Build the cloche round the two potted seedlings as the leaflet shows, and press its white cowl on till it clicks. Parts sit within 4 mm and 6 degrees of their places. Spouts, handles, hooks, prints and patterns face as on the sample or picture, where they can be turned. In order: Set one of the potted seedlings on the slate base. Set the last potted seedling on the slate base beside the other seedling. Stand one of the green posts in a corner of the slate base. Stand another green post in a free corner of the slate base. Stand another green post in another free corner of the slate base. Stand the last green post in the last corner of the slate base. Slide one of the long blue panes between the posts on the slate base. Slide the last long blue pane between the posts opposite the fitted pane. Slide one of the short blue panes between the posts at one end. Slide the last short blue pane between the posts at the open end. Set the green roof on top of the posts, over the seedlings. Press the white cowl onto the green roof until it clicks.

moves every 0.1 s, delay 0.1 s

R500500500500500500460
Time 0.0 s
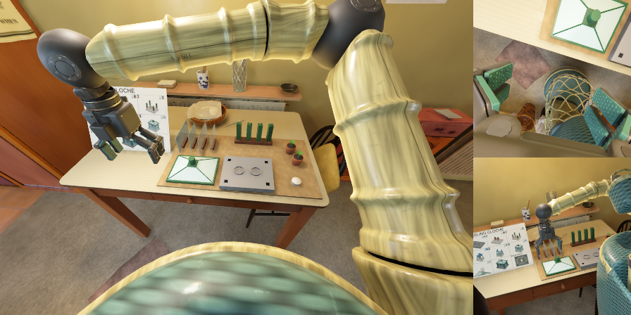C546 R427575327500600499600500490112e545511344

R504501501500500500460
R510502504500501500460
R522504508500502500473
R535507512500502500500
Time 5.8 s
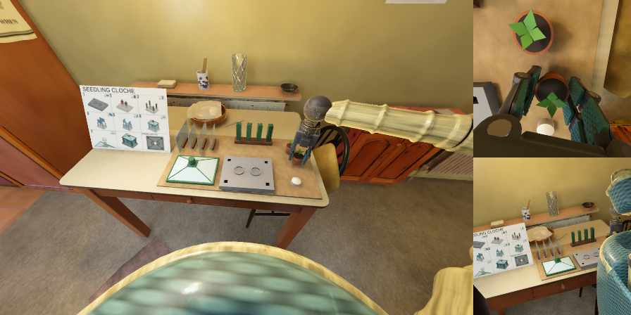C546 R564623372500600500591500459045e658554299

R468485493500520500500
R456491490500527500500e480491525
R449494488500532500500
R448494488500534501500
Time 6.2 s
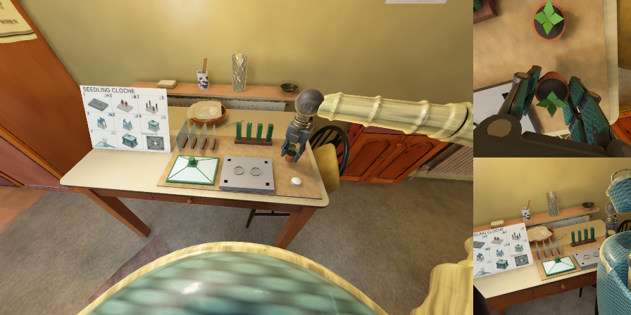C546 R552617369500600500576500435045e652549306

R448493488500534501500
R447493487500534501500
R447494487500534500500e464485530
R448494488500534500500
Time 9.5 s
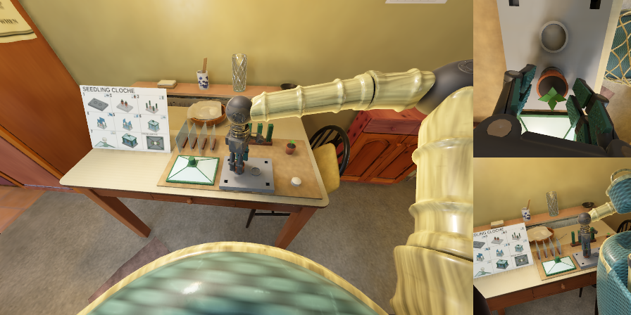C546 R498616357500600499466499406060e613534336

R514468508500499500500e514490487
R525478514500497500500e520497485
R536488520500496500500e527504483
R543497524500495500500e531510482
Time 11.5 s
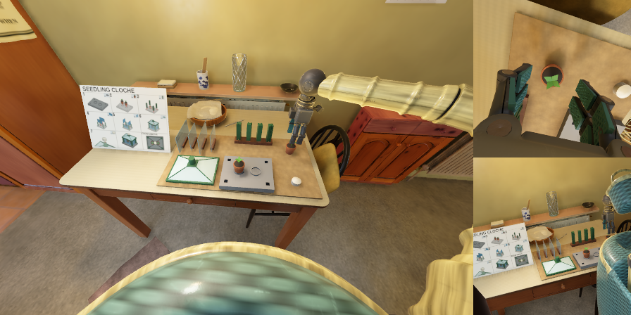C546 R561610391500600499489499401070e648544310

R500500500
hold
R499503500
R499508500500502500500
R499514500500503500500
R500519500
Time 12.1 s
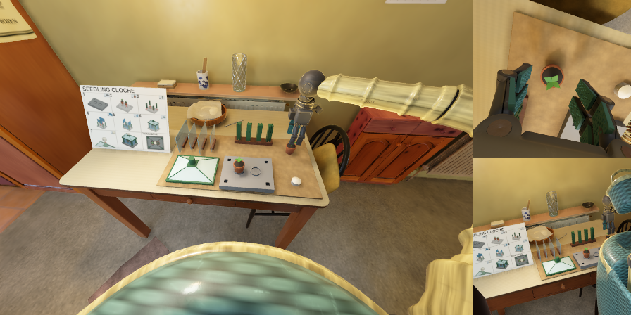C546 R561611391500600499488499401070e648545310

R500522500500501500500
R500525500
R499523500e501513503
R499517500
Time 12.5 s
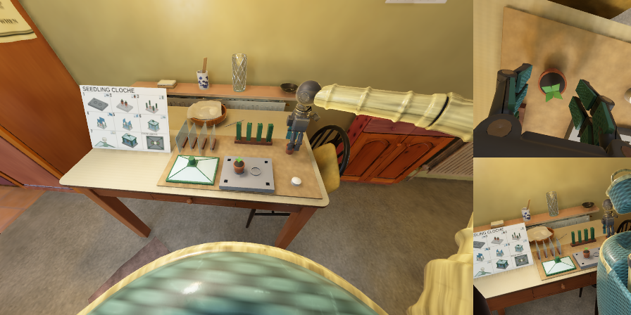C546 R561621391500600499486499401070e648548311

R500510499
hold
R500500500
R499499501500500500473
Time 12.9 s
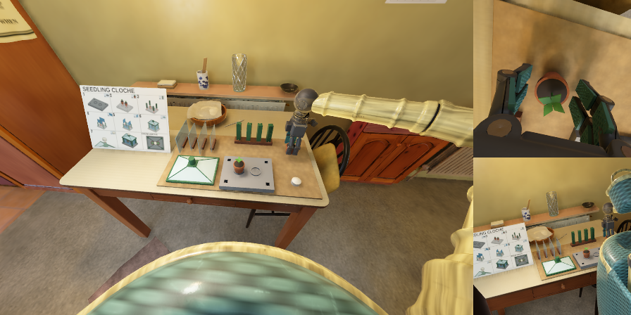C546 R561626391500600499486499401070e648551311

hold
hold
R500500499
R500500499500500500496
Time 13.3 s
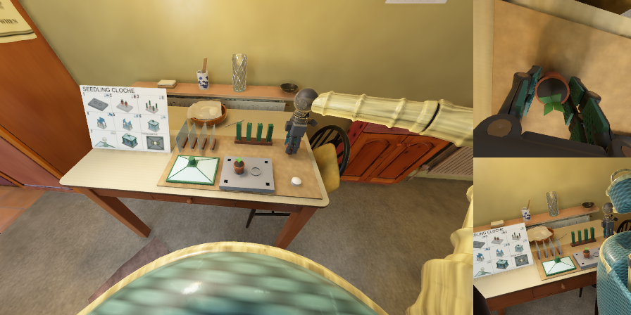C546 R561626391500600499486499401045e648551312

hold
hold
R500494500
R499487500
R495481497500499500500
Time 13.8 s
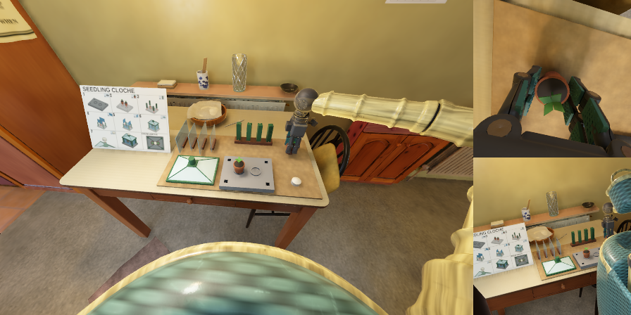C546 R561625391500600499486499401045e648551311

R489480492500498500500
R480485484500496500500
R472491478500494500500
R466493473500493500500
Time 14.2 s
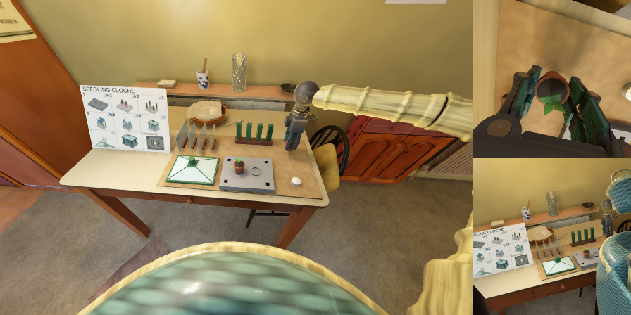C546 R557618388500600499489499401045e647547311

R462493470500492500500e489494510
R461493469500492500500e487495512
R461493470499492500500e486494513
R461494470499491500500
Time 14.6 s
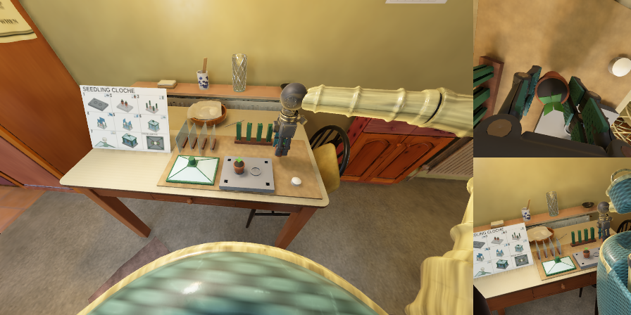C546 R541615375501600500500500400045e643544315

R461493470499491500500
R463493471500492501500
R466494473500493501500
R473498478499494500500
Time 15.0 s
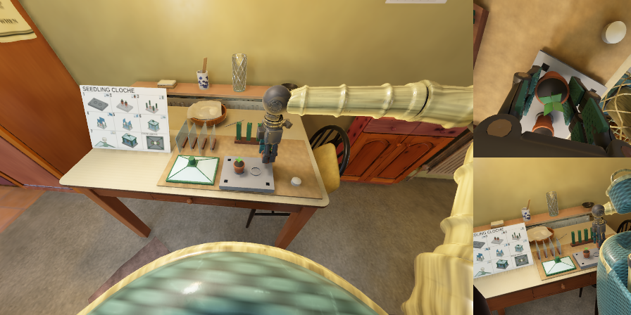C546 R525612363501600500513500401045e636539321

R480501485499496500500
R489506492e494505507
R497509497
R500507500
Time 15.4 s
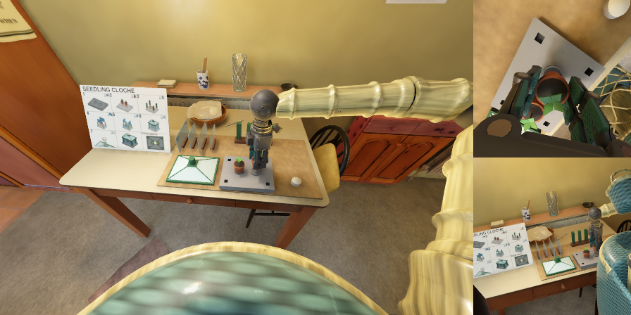C546 R516612356501600499519499402045e630538326

hold
R499499500500499500500
hold
R500500500
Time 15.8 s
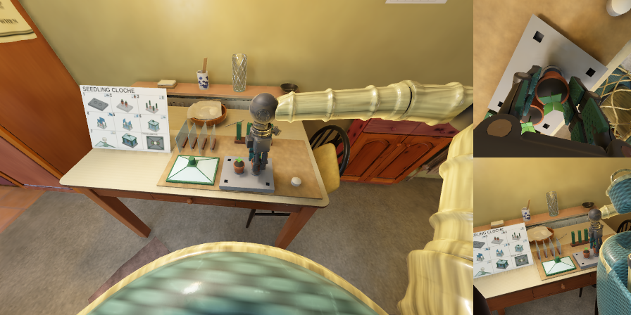C546 R516614356500600499520499402045e630540326

R500501499
R500506499
R500511500
R500513500
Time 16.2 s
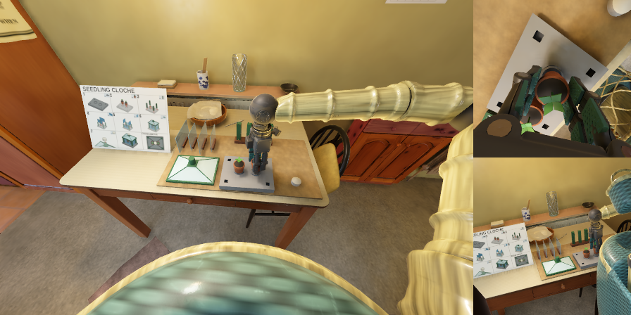C546 R516615356500600499520499402045e630540326

R500511500
R500506500
hold
hold
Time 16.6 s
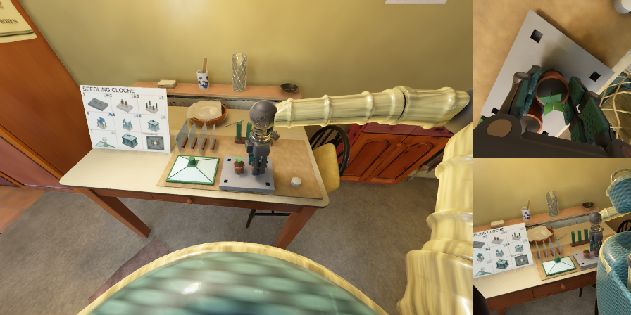C546 R516620356500600499520499402045e630542327

R500501500500500500515
hold
hold
hold
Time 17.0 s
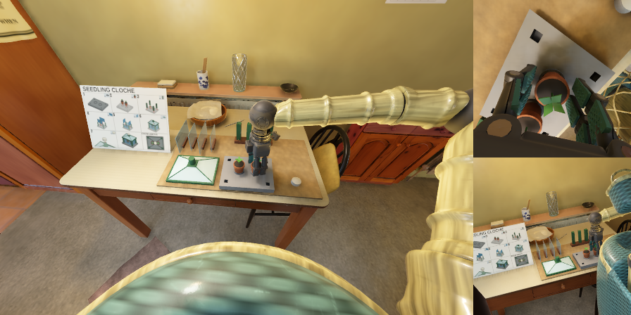C546 R516620356500600499520499402060e630542327

hold
hold
R499493500
R499484500
R500470500
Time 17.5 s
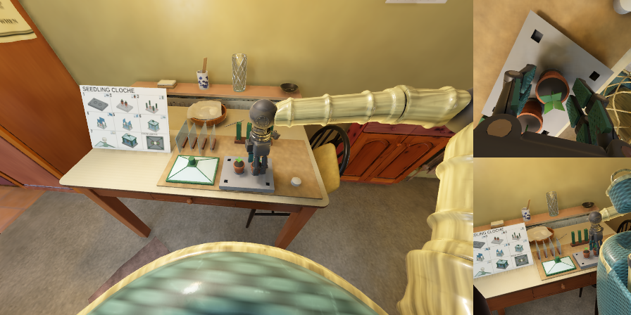C546 R516618356500600499520499402060e630542327

R501460502500501500478e502482492
R504458510e503485492
R508465520500501500500e501488494
R512476533500502500500e500494497
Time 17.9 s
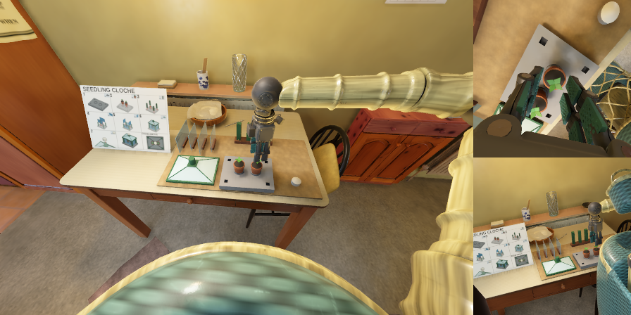C546 R517602359500600499519499402038e631535324

R516486543500503499500
R519494549500504499500
R519497550500504500500
R519498550501503500500e496507506
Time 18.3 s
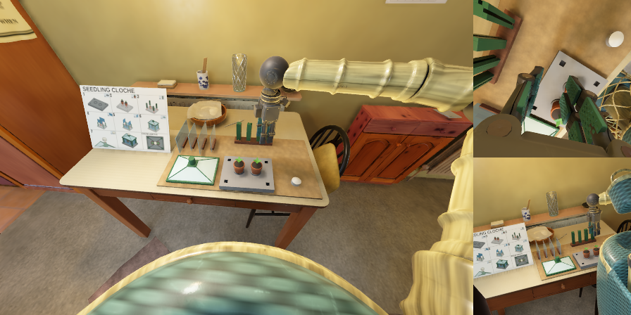C546 R525596377500600499514498401038e631534323

R519498550501503500500e495508507
R519498549501504500500e493506508
R518498548501504499500e491504509
R514500539
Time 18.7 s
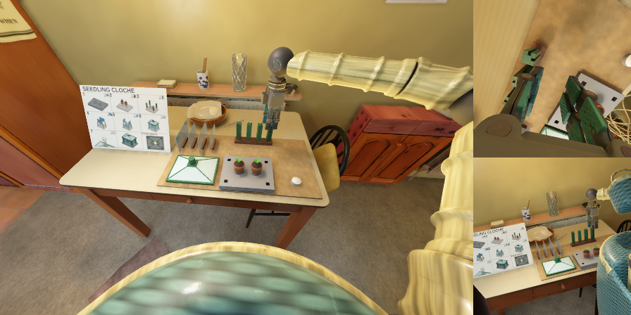C546 R533595399500600498509498400038e628536326

R510503528501502500500
R506507516
R503510506
R500508501
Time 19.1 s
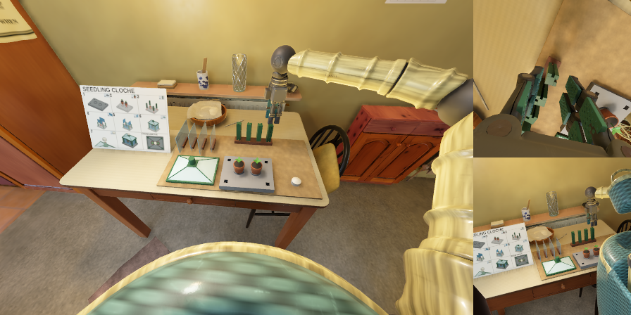C546 R537597409500600499506499400038e626538329

R499503500
hold
hold
R499505499
R499511499
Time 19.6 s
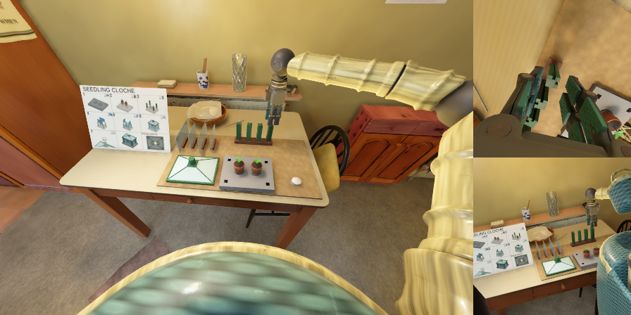C546 R537599409500600499507499400038e626539329

R500517499500499499500
R500520500
R499518500
R499514500
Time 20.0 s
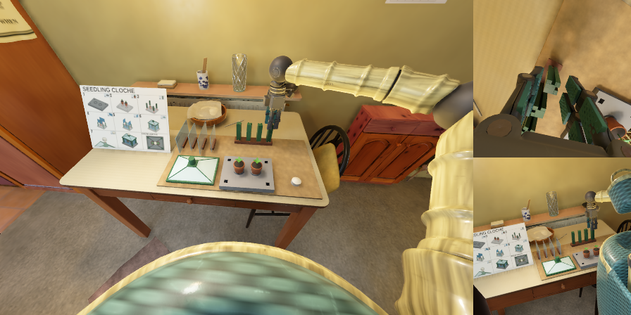C546 R537606409501600499507499400038e626541330

R500507500
hold
hold
R499500500500500500462
hold
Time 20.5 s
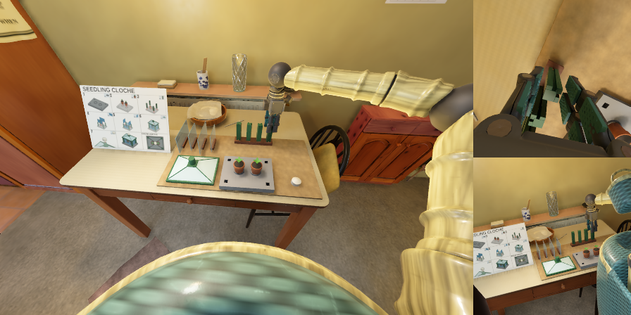C546 R537609409501600499507499400038e626543330

hold
hold
hold
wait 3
R500493499
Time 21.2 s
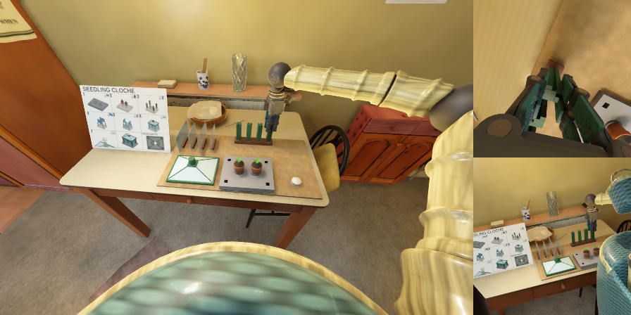C546 R537609409501600499507499400021e626543330

R500484499
R500468499
R500458499
R499450500e496481496
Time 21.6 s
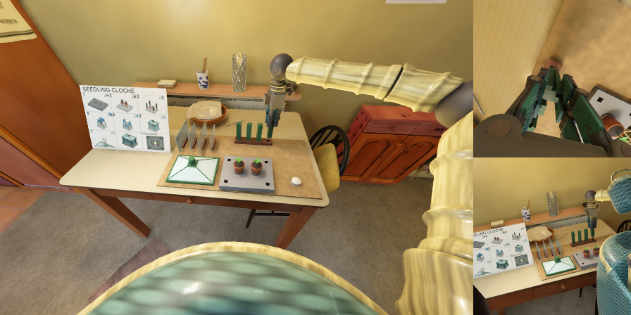C546 R537600409501600499507499400021e626540330

R497449499e494481497
R491456493500501500500e493481498
R483466488500502500500
R473483480500503500500
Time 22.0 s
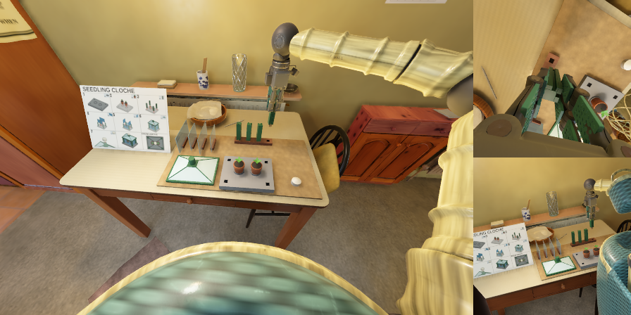C546 R535580407500600500506500400021e624531328

R464498474500503500500
R459509470500503500500
R457512470499504500500
R457512470499504500500
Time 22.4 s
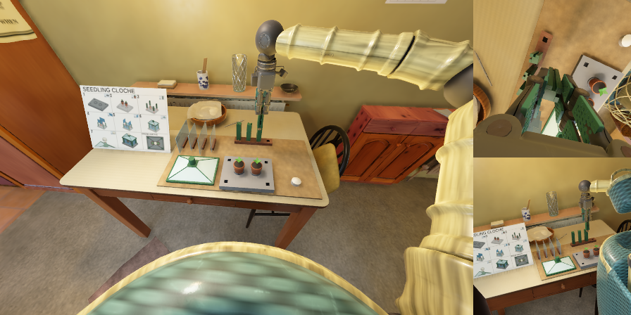C546 R519580396501600500502500400021e619527329

R457513469500504501500
R457513469500504501500e481500511
R458513469500504501500
R461514472499503500500
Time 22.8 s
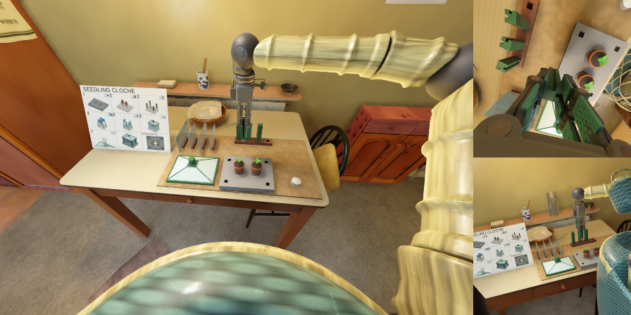C546 R500585383501600500495500400021e610525334

R466515476499503500500
R477522483
R488528490500501501500
R496526497
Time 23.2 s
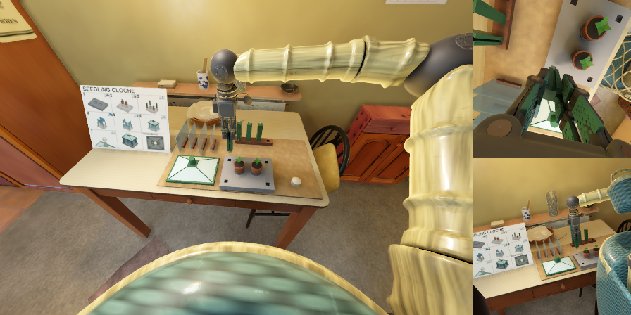C546 R488594374501600499492499400021e601524338

R498519499
R499509500
R500502500
hold
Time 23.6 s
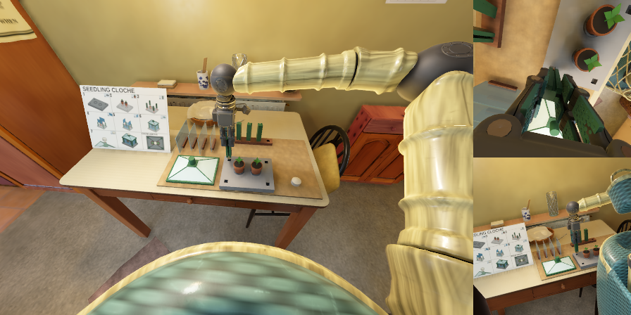C546 R487601373500600499491499400021e601528340

hold
R500504500
R500508500
R500509500
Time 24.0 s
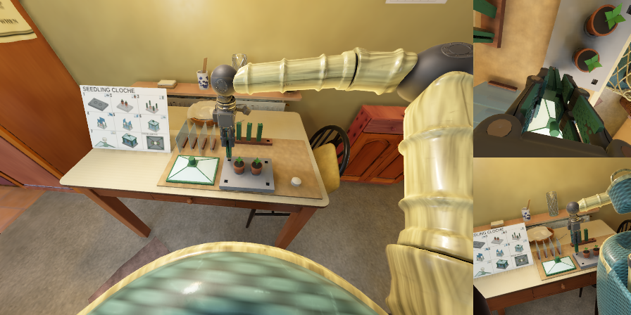C546 R487602373500600499491499400021e601528340

R499509500
R499508500
R500508500
R500508500
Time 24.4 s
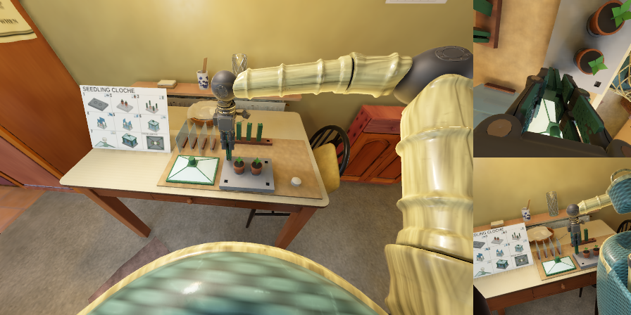C546 R487605373501600499491499400021e600530341

R500509500
R500509500
R500509500e502507502
R500511500e501509503
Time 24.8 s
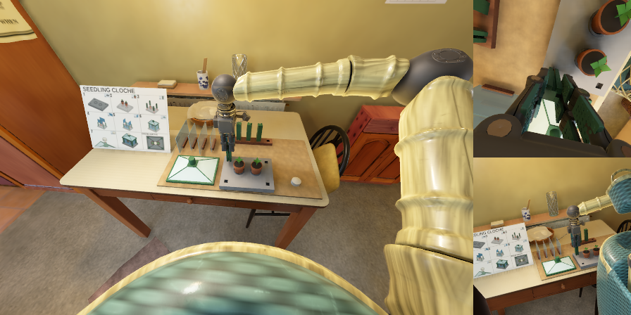C546 R487608374501600500491500400021e600531342

R500514500
R500517500
R500520500
hold
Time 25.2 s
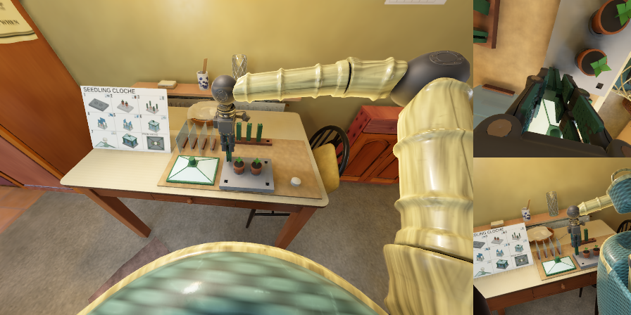C546 R487608374501600500491500400021e600532343

R500520500499500500500
hold
hold
R500515500
R500510500
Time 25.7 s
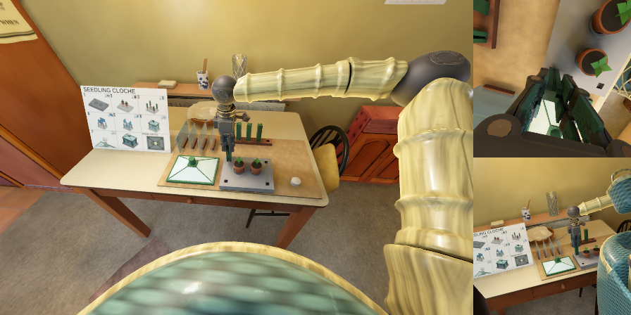C546 R487608374500600501491501400021e601532342

R500506500
R500502500499500500517
R500501500
hold
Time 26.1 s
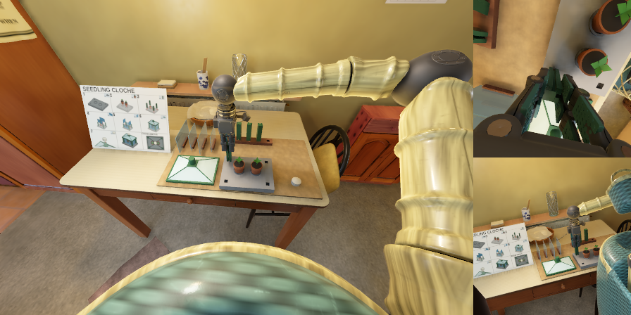C546 R487608373500600500491500400026e601531342

hold
hold
hold
R500492500
R500484501
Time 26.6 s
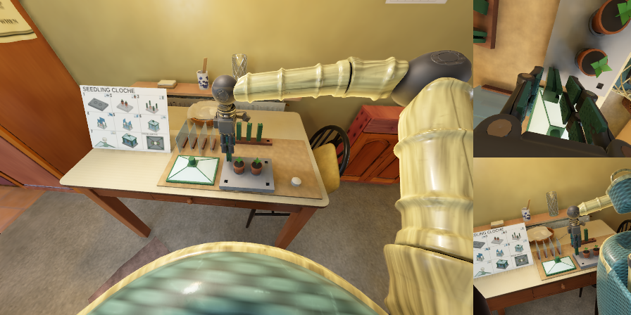C546 R487608373500600500491500400038e601532342

R501475504
R503472510500501500500
R507478523500503500500
R510488536500505500500
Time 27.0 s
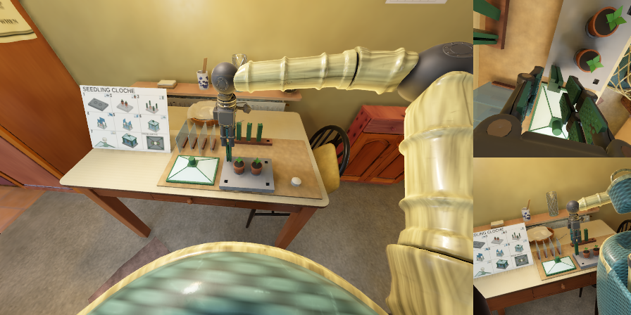C546 R488599376500600500490500400038e601527340

R512496545499505500500e498508504
R514499550500506500500e495510506
R515500551501506499500e493508506
R514500549501506499500
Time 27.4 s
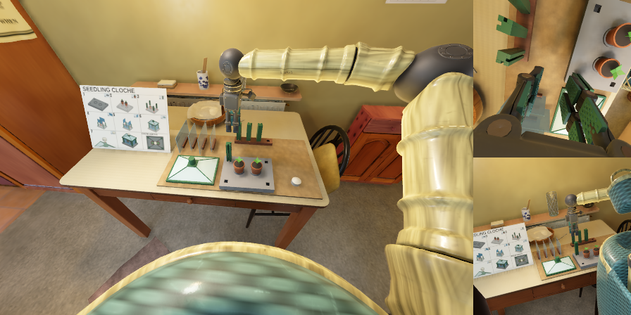C546 R493595394500600499482499402038e600529341

R511502541500505500500
R509503531501504500500
R505508516
R501511506501501500500
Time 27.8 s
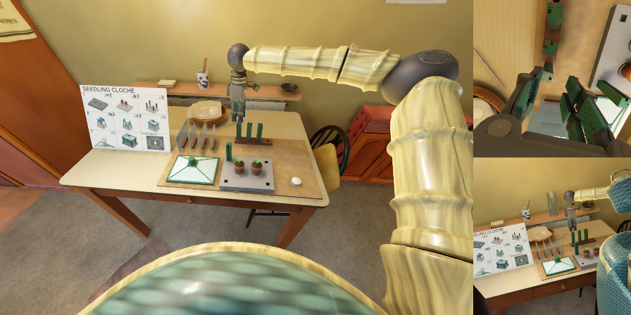C546 R499596411500600498475498403038e596532343

R499509501
hold
hold
hold
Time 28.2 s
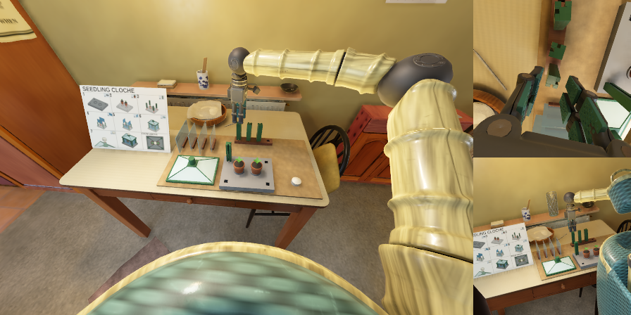C546 R499599413500600499474499403038e596533344

R500506500
R500512499500499500500
R500517499
R500519500
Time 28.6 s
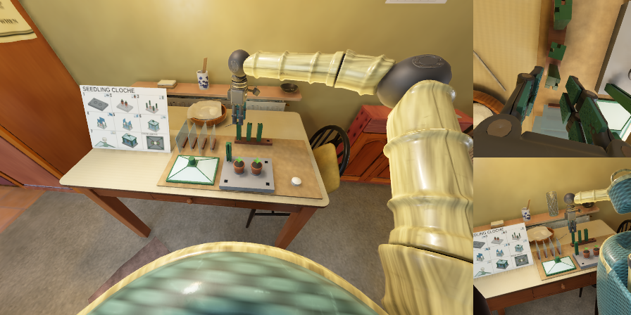C546 R499601413500600499475499403038e596534345

R500518500
R500514500
R500507500
hold
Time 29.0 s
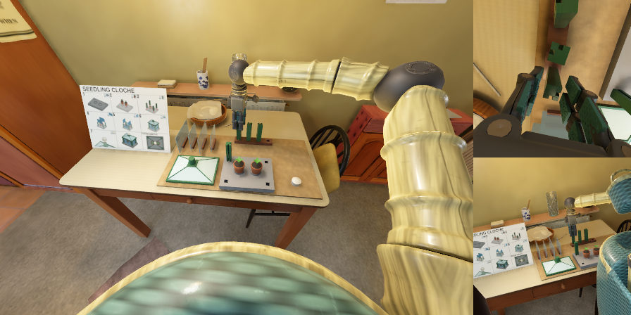C546 R499609413500600499475499403038e597538345

hold
R500500500500500500462
hold
hold
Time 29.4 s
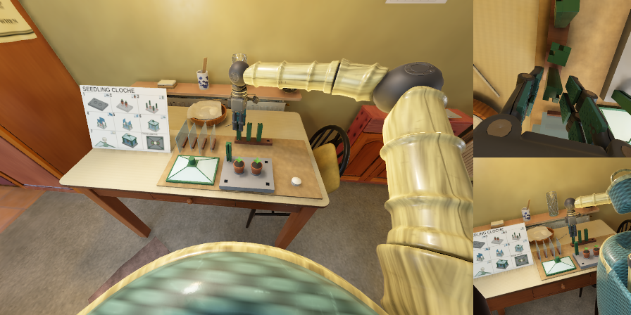C546 R499609413500600499475499403033e597538346

hold
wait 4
R499492499
R499483499
R499468499
